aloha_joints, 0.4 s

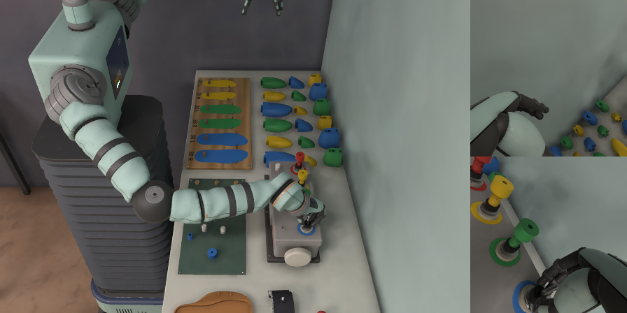R joints 47 53 -43 69 85 -57 12, 598 -331 984, 0 0 -100, 94 35 0, 14, tips 14 25 105, 20 52 106, 6 51 105. L joints 112 66 -75 106 118 -100 97, 471 143 1347, 0 0 -100, -100 0 0, 81, tips 13 10 103, 18 -89 104, 3 -90 105. Torso joints 379. Base. Camera 411 -997 1873, -1 72 -70, 100 1 0
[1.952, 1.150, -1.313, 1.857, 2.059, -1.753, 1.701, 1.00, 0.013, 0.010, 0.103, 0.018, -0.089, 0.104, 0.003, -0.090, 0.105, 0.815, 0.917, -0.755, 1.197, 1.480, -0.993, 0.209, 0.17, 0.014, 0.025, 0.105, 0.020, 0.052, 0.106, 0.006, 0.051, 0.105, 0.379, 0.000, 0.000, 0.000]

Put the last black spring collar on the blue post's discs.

[1.952, 1.150, -1.313, 1.856, 2.059, -1.753, 1.701, 1.00, 0.013, 0.010, 0.103, 0.018, -0.089, 0.104, 0.003, -0.090, 0.105, 0.815, 0.914, -0.756, 1.195, 1.479, -0.991, 0.208, 0.19, 0.014, 0.024, 0.105, 0.020, 0.053, 0.106, 0.006, 0.052, 0.105, 0.379, 0.000, 0.000, 0.000]
